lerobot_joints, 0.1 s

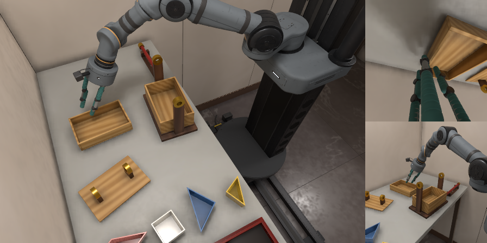R joints -15 41 62 68 22 32 60, 781 -158 65, 49 2 -87, -78 47 -42, 40. Torso joints 763. Base. Camera 753 561 838, -27 -53 -81, -90 45 1
{"j1.pos": -14.8, "j2.pos": 40.6, "j3.pos": 61.8, "j4.pos": 67.7, "j5.pos": 22.0, "j6.pos": 32.1, "j7.pos": 59.7, "grip.pos": 31, "t1.pos": 762.8, "forward.pos": 0.0, "left.pos": 0.0, "turn_left.pos": 0.0}

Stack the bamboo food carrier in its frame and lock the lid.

{"j1.pos": -14.8, "j2.pos": 40.4, "j3.pos": 64.8, "j4.pos": 66.3, "j5.pos": 24.2, "j6.pos": 30.3, "j7.pos": 58.5, "grip.pos": 32, "t1.pos": 762.8, "forward.pos": 0.0, "left.pos": 0.0, "turn_left.pos": 0.0}
